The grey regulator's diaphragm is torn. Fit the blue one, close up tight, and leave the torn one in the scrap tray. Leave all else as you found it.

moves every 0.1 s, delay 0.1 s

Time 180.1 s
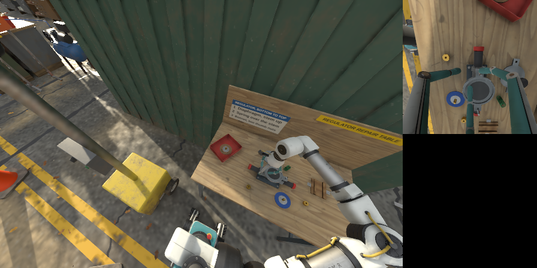C555 R595700323500600501583500555052t500467700i528516700m472517700e630628240

R547501444
R546509445
R544520448
R537533457
R528544467
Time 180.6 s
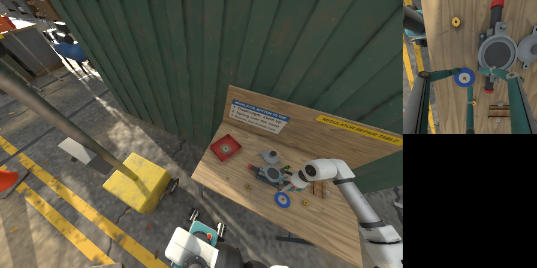C555 R617703299500600501583500555052t500467700i528516700m472517700e636637212

R516546479
R508540489
R502525496
hold
hold
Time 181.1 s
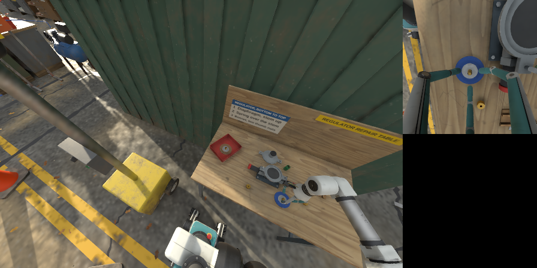C555 R625721290500600500583500555052t500467700i528516700m472517700e636646202

hold
hold
hold
R499505499t500503500i498498500m503498500
R499511499t500509500i493496500m507495500
R499515499t500512500i490494500m511493500
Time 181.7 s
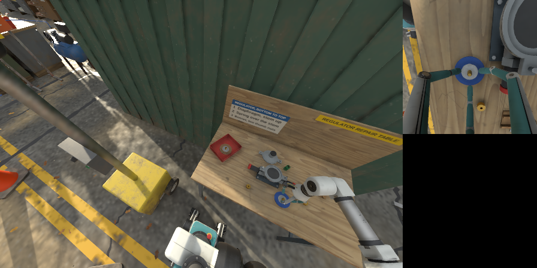C555 R625723290500600500583500555049t500470700i527515700m474516700e636646202

R498514500t500512500i489494500m511494500
R498509500t500512500i489494500m511494500
Rt500507500i494496500m505497500
R499500500t500506498i493496497m508495497
Rt500513495i484491493m517490493
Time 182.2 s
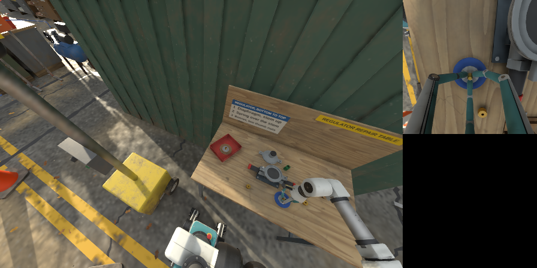C555 R625728290500600500583500555014t500487700i512507700m488507700e636647202

Rt500519492i476486489m525486488
Rt500519493i476486490m525486489
Rm524486489
R498497499i477486489e500497499
R498487499
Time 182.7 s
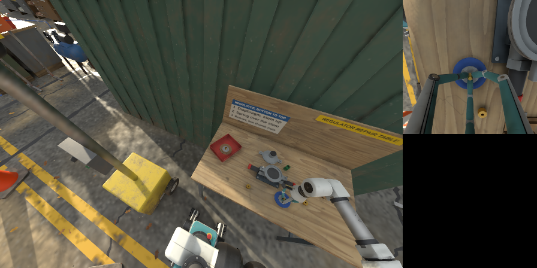C555 R625728290500600500583500555008t500490698i510505698m492505698e636647202

R498474501
R496458506
R494446512
R490440522e499479523
R487442531e498475534
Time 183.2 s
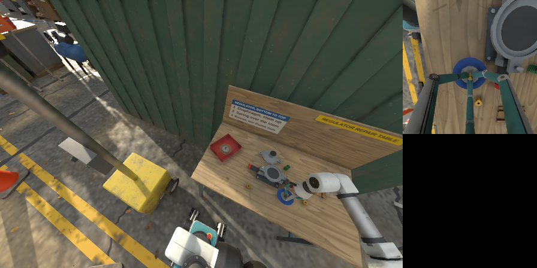C555 R624713293500600500583500555008t500490698i510505698m492505698e636644204

R484449541e496473544
R481456548e493473550
R479466552
R479477552
R482499546i476486489m523485489
